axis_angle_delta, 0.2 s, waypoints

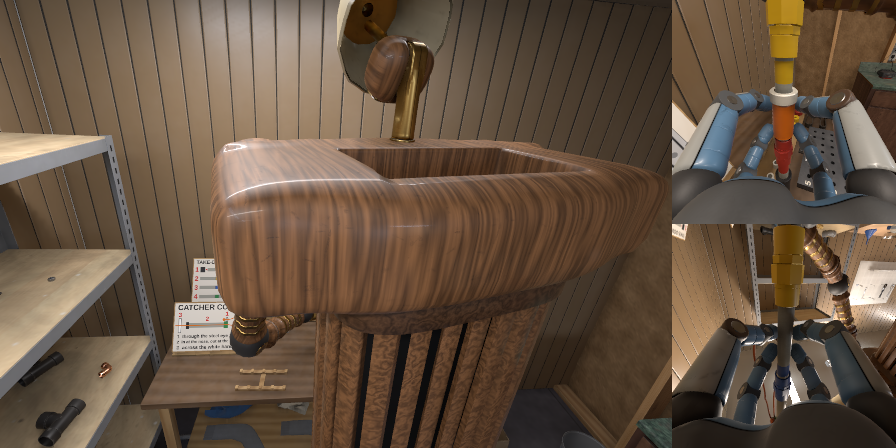R 592 -258 484, -3 100 0, -73 -2 69, 27, tips 0 -23 178, 24 3 178, 2 23 178, -22 -3 178. L 590 -250 276, 8 -100 0, -70 -5 71, 46, tips 0 32 178, 33 0 178, 1 -33 178, -31 0 178. Base. Camera -453 298 1127, 86 -33 -39, -33 -94 5

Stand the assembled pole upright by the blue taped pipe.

right position: 0.0 0.0 0.8; rotation: 0.77 0.64 -0.10 0.3; gripper: 1.2; thumb: 0.1 0.7 -0.3; index: -1.3 -0.3 -0.6; middle: -0.2 -1.2 -0.5; ring: 1.0 0.5 -0.5
left position: 0.0 0.0 0.0; rotation: 0.59 0.78 -0.19 0.3; gripper: 3.1; thumb: 0.0 -0.5 -0.2; index: -0.8 0.6 -0.3; middle: -0.4 0.8 -0.3; ring: 0.9 -0.5 -0.4
base: 0.0 0.0 0.0
